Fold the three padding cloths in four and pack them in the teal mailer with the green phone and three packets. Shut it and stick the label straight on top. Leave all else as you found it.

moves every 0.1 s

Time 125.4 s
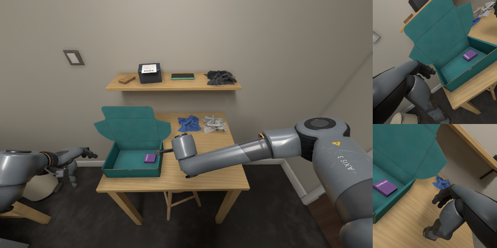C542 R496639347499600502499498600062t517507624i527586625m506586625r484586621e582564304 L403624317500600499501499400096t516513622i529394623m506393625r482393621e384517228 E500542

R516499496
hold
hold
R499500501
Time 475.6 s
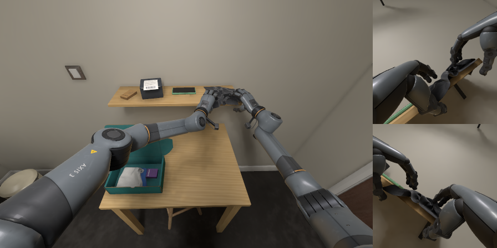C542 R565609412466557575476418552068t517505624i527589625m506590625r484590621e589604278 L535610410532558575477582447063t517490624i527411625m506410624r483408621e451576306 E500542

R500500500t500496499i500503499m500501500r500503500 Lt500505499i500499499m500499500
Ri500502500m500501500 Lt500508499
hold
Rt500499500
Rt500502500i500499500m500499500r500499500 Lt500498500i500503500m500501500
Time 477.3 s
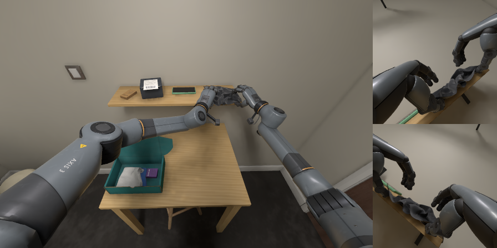C542 R566601411466557575476418552041t517517624i526574625m506574625r485574621e594601277 L534602408531558575477582447042t517482623i526425625m506423625r485425621e445571307 E500542

R500497502t500501500i500499500m500499500 L499497499t500496500m500504500r500502500
R500497502t500504500i500497500m500498500r501494500 L499497499t500493499i500505499r500504500
R500497501t500502500i500499500m500499500r500500499 Lt500501500i500501500m500501500r500502500
Rt500504500i500497500m500498500r500496500 Lt500498500i500502500m500501500r500502500
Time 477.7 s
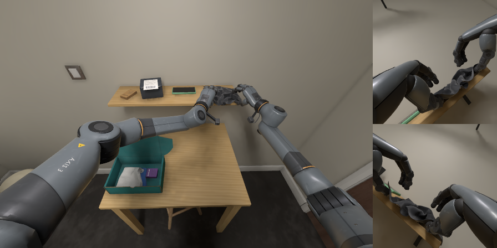C542 R566600411466557575476418552036t517520624i526572625m506573625r485571621e594601278 L534601407532558575477582447035t517479623i526428624m506426625r485428621e444570307 E500542

Rt500501500i500501500m500501500r500503500 Lt500502501i500498501r500498500
Rm500501500 Li500499500
Rt500499500
Rt500505500i499494500m500495500r500495500 Lt500495500i499506500m500505500r501506500
R500502499i499494500r500495500 L500501499i500505500
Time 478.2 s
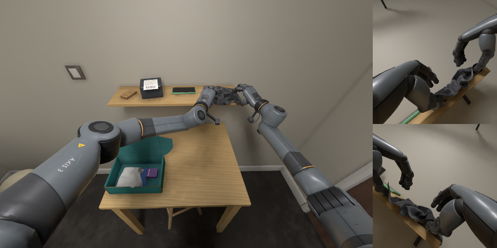C542 R566600411466557575476418552034t517521624i526572625m506572625r485572621e594601278 L534601407532558575477582447034t517479624i526428625m506428625r485428621e444570307 E500542

Ri499494500m500495500r500495500 L499502498t500495500i500505500m500505500r501506500
R501502499t500504500i499494500m500495500r500495500 L499502498t500495500i499506500m500505500r501506499
R501502498t500504500i499494500m500495500r500495500 L499502499t500496500m500505500r501506500
Rt500504500i499494500m500495500r500495500 L499503498t500496500i499505500m500505500r501506500
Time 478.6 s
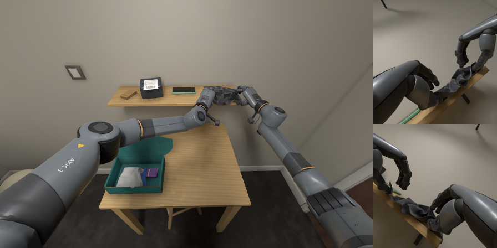C542 R566601411466557575476418552021t517527624i525563625m506565625r486565621e594601277 L534602407532558575477582447021t517472624i525436625m506434625r486436621e444571307 E500542

R500502499t500504500i499494500m500495500r500495500 Lt500495500i499506500m500505500r500505500
R500503499t500504500i499494500m500495500r500495500 L499502498t500495500i499506500m500505500r501506500
R501503498t500505500i499493500m500495500r500495500 L499502498t500495500i499506500m500505500r501506500
R501502498t500505500i499493499m500495500r500495500 L499502499t500495500i499506500m500505500r501506500
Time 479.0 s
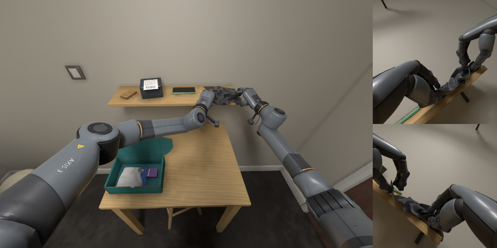C542 R566602410466557575476418552009t517532624i524556625m506559625r486559621e594602277 L534603406532558575477582447009t517467624i524443625m506441625r487443621e443571307 E500542

R501502499t500505500i499493499m500495500r500495500 L499502499t500495500i499506500m500505500r501506500
R501502499t500505500i499494499m500495500r500495500 L500502498t500495500i499507499m500505500r501506500
R501502498t500505500m500494500r500494500 L499502498t500495500i499507499m500505500r500506499
R500502498t500506500m500494500r501494500 L499502499t500494500m500506500
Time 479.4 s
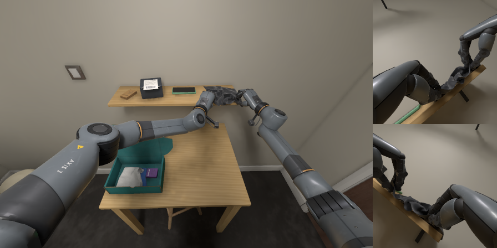C542 R567603410466557575476418552000t517536624i524551625m506553625r487553621e594602276 L533604405532558575477582447000t517463624i524447626m506446625r487451621e443572307 E500542

Rt500507500m500494500r500495500 L499501499t500492499m500506499
Rt500508499 Lt501491497i500506498m500503498
Rt501510497i500494498m500497498 Lt503478493i499512496m500506497
R500500500t503522492i499488495m500493496 Lt504468487i499518492m500508496
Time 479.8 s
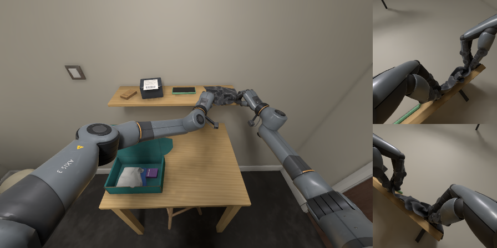C542 R567604409466557575476418552000t516538625i524551625m506550626r487548621e594603276 L533604405532558575477582447000t516463625i524449625m506449625r487453621e443572307 E500542

Rt504532486i499482492m500489494 Lt505465485i498520491m500509496
Rt505534484i498481491 Lt506467485
Lm500509495
hold
Rt505532485
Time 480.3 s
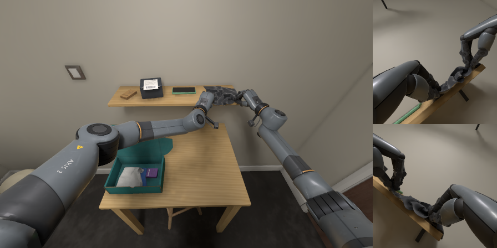C542 R567604409466557575476418552000t516539624i524549624m506551626r487548621e593603276 L533604405532558575477582447000t514460624i524450625m506449625r487453621e443572307 E500542

R501498499499500500500 L500498499499500499500
R502495498498500500500 L499496499498500500500
R503492497497499500500 L499493498498500500500
R503491496497499500500e511490499 L499491497497500500500e494491502
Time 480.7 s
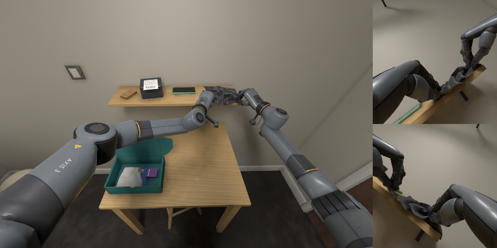C542 R567602409465559573476419554000t516539624i524549624m506551626r487548621e597600275 L533603405532559574477581445000t514459624i524450625m506449625r487453621e441571307 E500542

R503490496496500500500e512489498 L499490497496500500500e493489502
R504490495496500500500 L498490497496500500500
R504489495496499500500 L497490496496500500500
R504490494495499500500 L498489495495500500500
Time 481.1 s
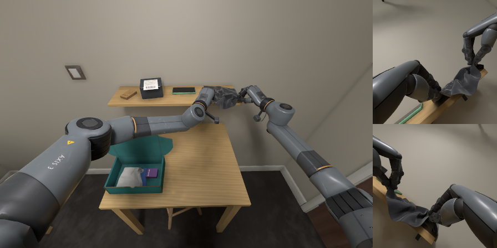C542 R569598407465563569475423558000t516540624i524549624m506551626r487548621e603595275 L532599403532564570477577440000t514459624i524451625m506449625r487453621e438567307 E500542

R505489493495499500500 L498489495495500500500
R505489492495500500500 L498489494495500500500
R505489492494500500500 L497488493494499500500
R505489491493499500500 L497488491494500500500
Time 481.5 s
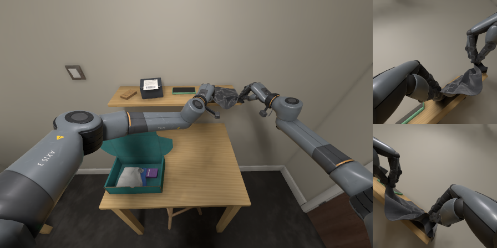C542 R571594403465569564475428565000t516540624i524549624m506551626r487548621e610585273 L531594401532569565477572434000t514459624i524451625m506449625r487453621e435562308 E500542

R505488489493499500500 L497489490494500500500
R506489488494499500500 L497488490493500500500
R506488487494499500500 L497488488493500500500m500510495e492478500
R506489486493499500500 L497488487493500500500
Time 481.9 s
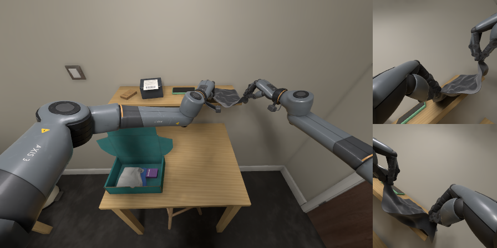C542 R574589398464575556474434571000t516540624i524549624m506551626r487548621e617574270 L530590396532575558477565427000t513459624i524451625m506449625r487453621e431555308 E500542

R506490486492500500500 L497490485493500500500
R505492485492500500500 L497492485493500500500
R504495484493499500500 L497494485493499500500
R503498484493499500500 L498496485493499500500
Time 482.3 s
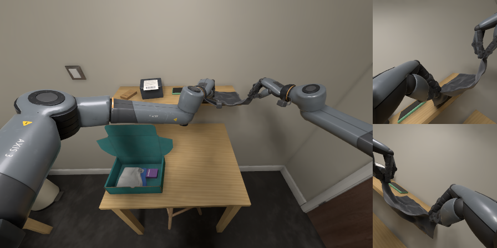C542 R576586391464580547474443578000t516540624i524549624m506551626r487548621e622563266 L528587389532581550478557421000t513459624i524451625m506449625r487453621e427548307 E500542

R503499484493499500500 L499498484493500501500
R503499483493499500500 L498499483493500501500
R502500482493500500500 L498500482494500500500e495487497
R501500481494500500500 L498500482494500500500
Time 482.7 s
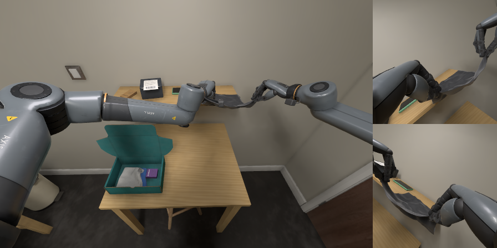C542 R577586384464585538474451583000t516540624i524549624m506551626r487548621e624555261 L528586381531586541478549416000t513459624i524451625m506449625r487453621e424543306 E500542

R501501481494499500500 L498500482494500500500
R502501481493499500500 L499501482493500500500
R502501482493499500500 L499501482493500500500
R501501482494499500500 L500501482494500500500
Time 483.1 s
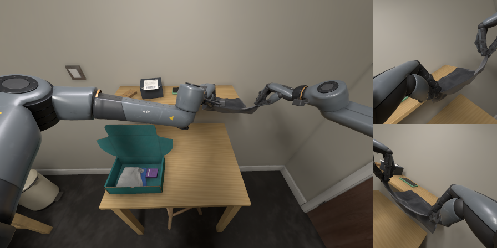C542 R578587375463588530473459587000t516540624i524549624m506552626r487548621e625549256 L527587373531589533478541411000t513459624i524451625m506449625r487453621e422540304 E500542

R501502482494499500500 L500501483494500500500
R501502483495500500500 L499502483495500500500
R500502484495500500500 L499503484496500500500e499493498
R500504484496499499500 L500504485496500501500e498493498
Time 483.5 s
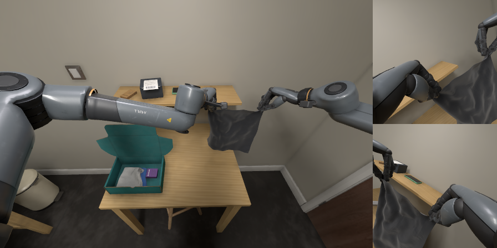C542 R579588368463590523473466590000t516540624i524549624m506552626r487548621e626544251 L527588366532591526478534409000t513459624i524451625m506449625r487453621e420537303 E500542

R501505485496499500500 L500504485496500501500e499498499
R501506485496500500500 L500505485496500500500e498499499
R500506486497500500500 L500507486496500500500
R500507486497500500500 L500507487497500500500
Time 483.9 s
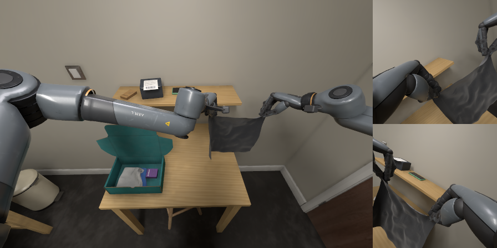C542 R579590361463591518472471592000t516540624i524549624m506552627r487548621e626540247 L527590359531593521478528407000t513459624i524451625m506449625r487453621e419537303 E500542

R500507487497500500500 L500507487497500500500
R500508488497500500500 L500507488497500500500
R500508488497499500500 L500507489497500500500
R501507489497499500500 L500507489497500500500
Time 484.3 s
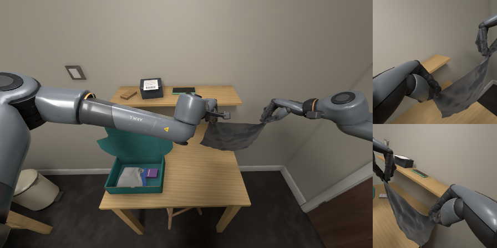C542 R579594355463592514472475593000t516540624i524549624m506552627r487548621e626538244 L527593354531593517478525406000t513459624i524451625m506449625r487453621e418538303 E500542

R500506490497500500500 L500507490
R500506491498500500500m500487493 L500507492498500500500
R500506492498500500500 L500506492498500500500
R500506493498500500500 L500505493498500500500
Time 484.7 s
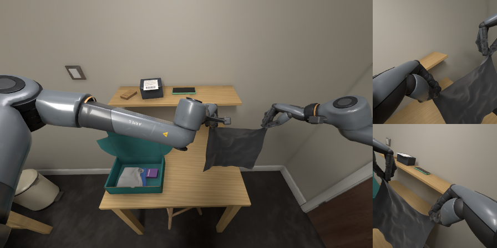C542 R579596351463592510472478593000t516540624i524549624m506552627r487548621e625536242 L527596350531594514478522405000t513459624i524451625m506449625r487453621e418539303 E500542

R500503495 L500503495
R500501498
hold
hold
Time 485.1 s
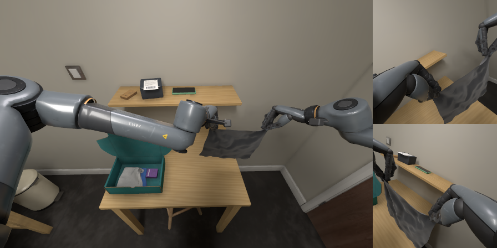C542 R579597350463592510472479594000t516540624i524549624m506552627r487548621e625535241 L527597348531594513478521405000t513459624i524451625m506449625r487453621e418540303 E500542

hold
hold
hold
hold
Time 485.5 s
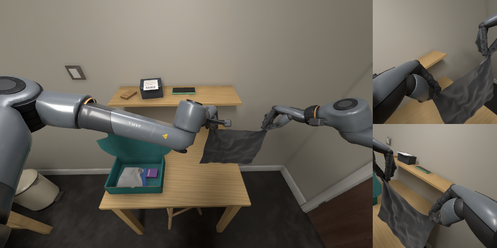C542 R579597350463592510472479594000t516540624i524549624m506552627r487548621e625535241 L527597348531594513478521405000t513459624i524451625m506449625r487453621e418540303 E500542

hold
hold
hold
hold
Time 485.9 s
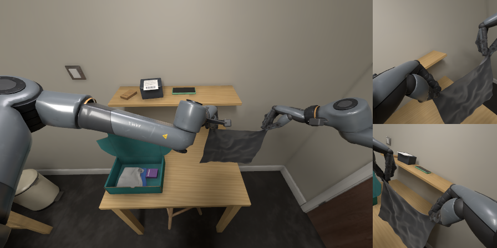C542 R579597350463592510472479594000t516540624i524549624m506552627r487548621e625535241 L527597348531594513478521405000t513459624i524451625m506449625r487453621e418540303 E500542

hold
hold
hold
hold
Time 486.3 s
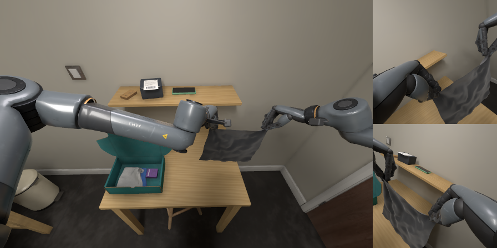C542 R579597350463592510472479594000t516540624i524549624m506552627r487548621e625535241 L527597348531594513478521405000t513459624i524451625m506449625r487453621e418540303 E500542

hold
hold
hold
hold
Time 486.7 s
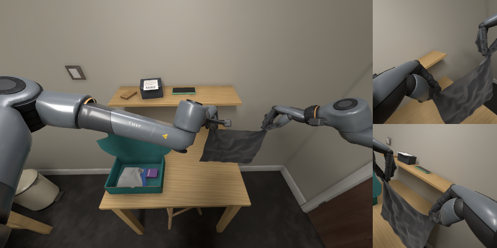C542 R579597350463592510472479594000t516540624i524549624m506552627r487548621e625535241 L527597348531594513478521405000t513459624i524451625m506449625r487453621e418540303 E500542

hold
hold
hold
hold
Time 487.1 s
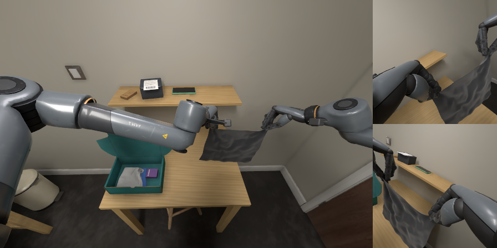C542 R579597350463592510472479594000t516540624i524549624m506552627r487548621e625535241 L527597348531594513478521405000t513459624i524451625m506449625r487453621e418540303 E500542

hold
hold
hold
B493500500
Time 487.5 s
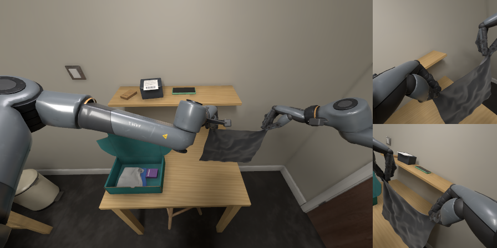C542 R579597350463592510472479594000t516540624i524549624m506552627r487548621e625535241 L527597348531594513478521405000t513459624i524451625m506449625r487453621e418540303 E500542

B480500500
B465500500
B453500500
B446500499
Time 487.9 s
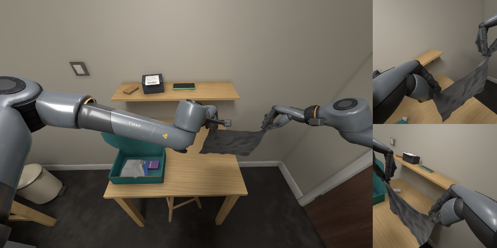C542 R579598350463592509472479594000t516540624i524549624m506552627r487548621e625535243 L527597348531594513478520405000t513459624i524451625m506449625r487453621e418539305 E500542

B446500499
B451500499
B462500500
B476500500
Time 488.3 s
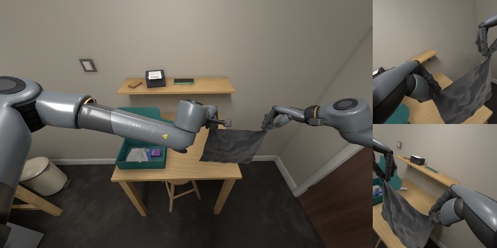C542 R579597350463592510472478593000t516540624i524549624m506552627r487548621e625535244 L527597349531594514478521405000t513459624i524451625m506449625r487453621e418540306 E500542

hold
hold
hold
hold
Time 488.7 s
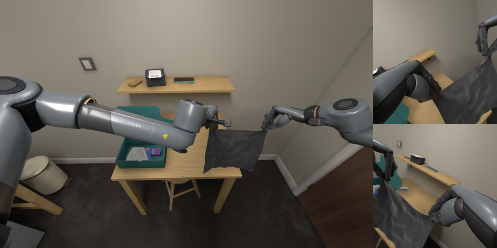C542 R579598350463592509472479594000t516540624i524549624m506552627r487548621e625535240 L527597348531594513478520405000t513459624i524451625m506449625r487453621e418540302 E500542

hold
hold
hold
hold
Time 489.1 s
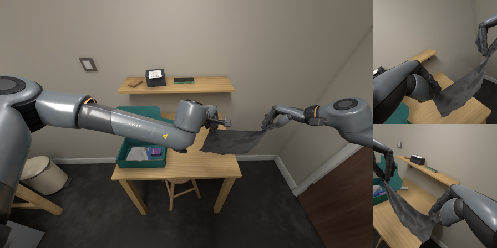C542 R579597350463592510472479594000t516540624i524549624m506552627r487548621e625535242 L527597348531594513478521405000t513459624i524451625m506449625r487453621e418540303 E500542

hold
hold
R500500499 L500500499
R500505499e500506500 L500505499e500506500
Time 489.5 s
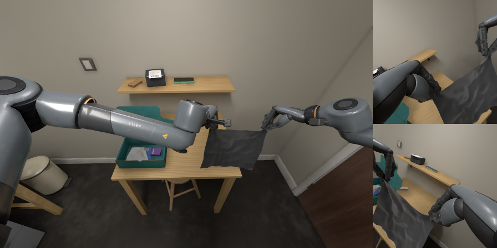C542 R579597350463592510472479594000t516540624i524549624m506552627r487548621e625535241 L527597348531594513478521405000t513459624i524451625m506449625r487453621e418539303 E500542

R500514499e500514500 L500514499e500514500
R500521501e500520500 L500522500e500521500
R500526501e500523501 L500526501e500524501
R500525500e500523501 L500525501e500524501
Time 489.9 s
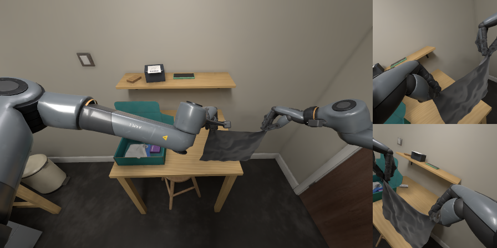C542 R579599350463592510472479594000t516540624i524549624m506552627r487548621e625534241 L527599348531594513478521405000t513459624i524451625m506449625r487453621e418539303 E500542

R500522499e500521500 L500521500e500522500
R499520499e500521500 L500520499e500521500
R499519500e500521500 L499519499e500520500
R500515500e500518499 L499515500e499516499
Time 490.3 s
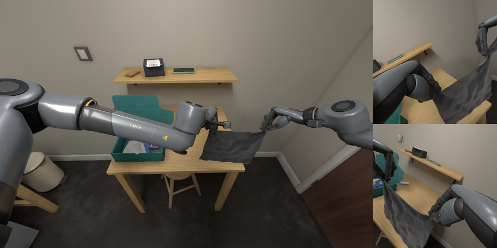C542 R579599350463592510472479594000t516540624i524549624m506552627r487548621e625536242 L527599348531594513478521405000t513459624i524451625m506449625r487453621e418541303 E500542

Re499510498 L500507500e500509499
hold
hold
hold
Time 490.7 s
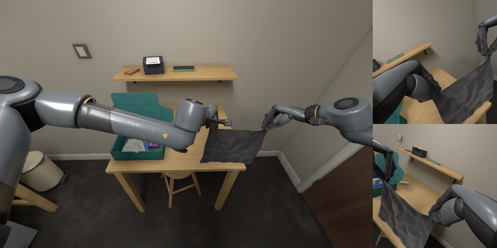C542 R579597350463592510472479594000t516540624i524549624m506552627r487548621e625535241 L527596348531594513478521405000t513459624i524451625m506449625r487453621e418539303 E500542

hold
hold
R500501500
hold
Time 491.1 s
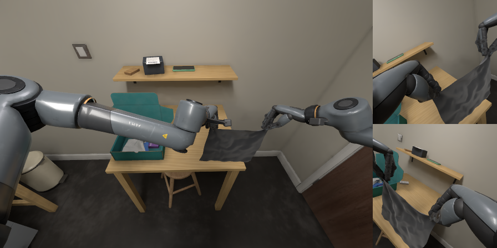C542 R579597350463592510472479594000t516540624i524549624m506552627r487548621e625535241 L527597348531594513478521405000t513459624i524451625m506449625r487453621e418539303 E500542

hold
hold
R502501498 L500501499
R504502497500499500500 L501502498500500501500
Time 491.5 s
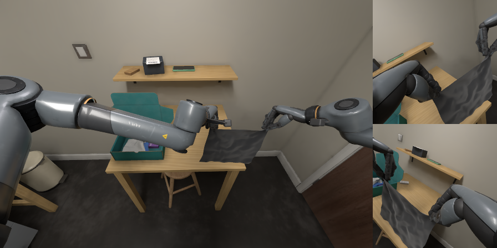C542 R579597350463592510472479594000t516540624i524549624m506552627r487548621e625534241 L527597348531594513478521405000t513459624i524451625m506449625r487453621e418540303 E500542

R504503495 L502503496
R505503495500499501500 L502503495
R505504494499499501500 L501504495500500501500
R505505494499499500500 L501505495
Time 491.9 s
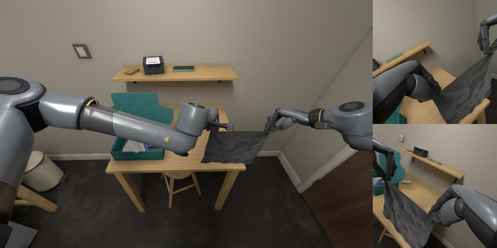C542 R581599348462592509470479593000t516540624i524549624m506552627r487548621e625533240 L528598346530594513477520405000t513459624i524451625m506449625r487453621e419540303 E500542

R504505494500498500500 L501505495501499502500
R503505494500498501500 L500506495
R502506493 L500506494
R501507492 L500507493
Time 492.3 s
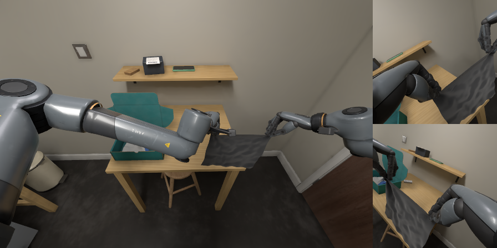C542 R583601344461592507469479593000t516540624i524549624m506552627r487548621e624532239 L528601344528595514478521405000t513459624i524451625m506449625r487453621e420541304 E500542

R501508492 L499508492
R501509492 L499509492
R501510491 L499510492
R501510491 L499511491e501502501
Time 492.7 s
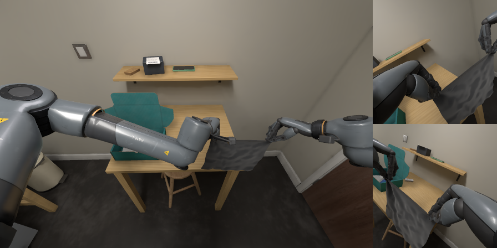C542 R583606340461592507469479593000t516540624i524549624m506552627r487548621e624530237 L528605340528595514478521405000t513459624i524451625m506449625r487453621e420544304 E500542

R501510492 L499511492e501503501
R500511494 L499511493
R500512496 L499513495
R500513498 L500513498
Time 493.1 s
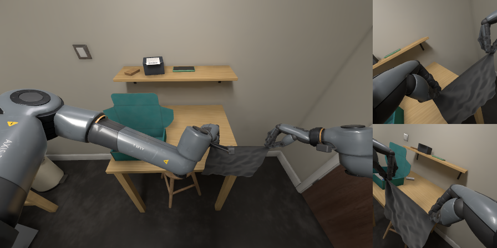C542 R583611338461592508469479593000t516540624i524549624m506552627r487548621e624531237 L529611337528595514478521405000t513459624i524451625m506449625r487453621e421547305 E500542

R501514500 L499515500
R501516501 L499516502
R500517502 L499517503
R500516503 L499516503
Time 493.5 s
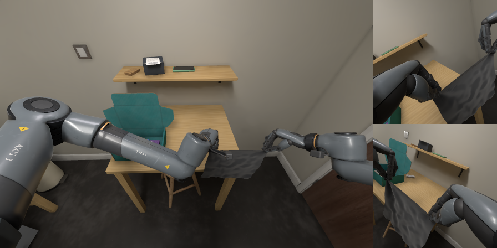C542 R583617339461592507469479593000t516540624i524549624m506552627r487548621e625535239 L529617338528595514478521405000t513459624i524451625m506449625r487453621e421552305 E500542

R500512504 L499514504e503505502
R501508505 L499510505e503502502
R501505507 L499505508
R500503510 L499502511
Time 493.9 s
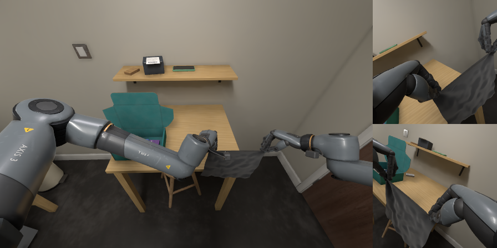C542 R583621341461592507469479593000t516540624i524549624m506552627r487548621e626538241 L529621341528595514478521405000t513459624i524451625m506449625r487453621e422553306 E500542

R500501515 L499501515
R500500518 L498501518
R500501519 L499501519
R500501519 L499501519
